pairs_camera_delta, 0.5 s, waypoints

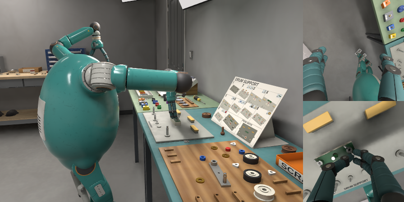R 130 85 1349, 16 97 16, -21 19 -96, 0, tips 0 -7 145, 12 7 147, -12 5 145. L -383 -292 1729, 6 96 28, 94 4 -34, 126, tips 0 75 145, 12 -74 147, -12 -74 147. Base. Camera 469, -2 -97 -24

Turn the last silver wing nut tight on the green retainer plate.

R: position x=+0 y=+0 z=+0 grip=+26 thumb thumb_x=+0 thumb_y=-15 thumb_z=+0 index index_x=+0 index_y=+14 index_z=+0 middle middle_x=+0 middle_y=+15 middle_z=+1 | L: position x=+1 y=+0 z=+0 | base forward=+0 left=+1 turn_left=+0.0
